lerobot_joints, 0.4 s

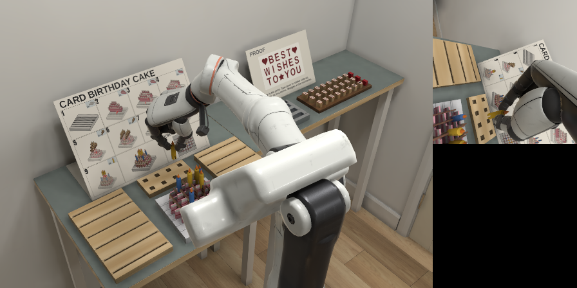R joints 19 0 103 19 57 -97, 619 -93 196, 18 -19 -96, 75 66 1, 0, tips 21 51 176, 23 81 178, 9 64 90, -15 60 80, -31 59 72. Torso joints 349. Base. Camera -234 387 973, 63 -46 -62, -59 -81 0
{"j1.pos": 19.1, "j2.pos": 0.5, "j3.pos": 103.4, "j4.pos": 18.9, "j5.pos": 57.2, "j6.pos": -97.1, "grip.pos": 0, "thumb_x.pos": 21.3, "thumb_y.pos": 51.4, "thumb_z.pos": 176.0, "index_x.pos": 22.7, "index_y.pos": 80.8, "index_z.pos": 177.9, "middle_x.pos": 9.1, "middle_y.pos": 63.7, "middle_z.pos": 89.8, "ring_x.pos": -14.5, "ring_y.pos": 60.4, "ring_z.pos": 79.7, "little_x.pos": -31.1, "little_y.pos": 59.3, "little_z.pos": 71.9, "t1.pos": 349.4, "forward.pos": 0.0, "left.pos": 0.0, "turn_left.pos": 0.0}

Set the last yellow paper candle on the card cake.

{"j1.pos": 22.9, "j2.pos": -10.6, "j3.pos": 111.3, "j4.pos": 16.1, "j5.pos": 63.7, "j6.pos": -98.9, "grip.pos": 0, "thumb_x.pos": 22.1, "thumb_y.pos": 58.6, "thumb_z.pos": 173.9, "index_x.pos": 23.7, "index_y.pos": 73.5, "index_z.pos": 175.7, "middle_x.pos": 8.9, "middle_y.pos": 63.6, "middle_z.pos": 89.6, "ring_x.pos": -14.9, "ring_y.pos": 60.8, "ring_z.pos": 79.6, "little_x.pos": -30.5, "little_y.pos": 59.3, "little_z.pos": 71.7, "t1.pos": 349.3, "forward.pos": 0.0, "left.pos": 0.1, "turn_left.pos": 0.0}
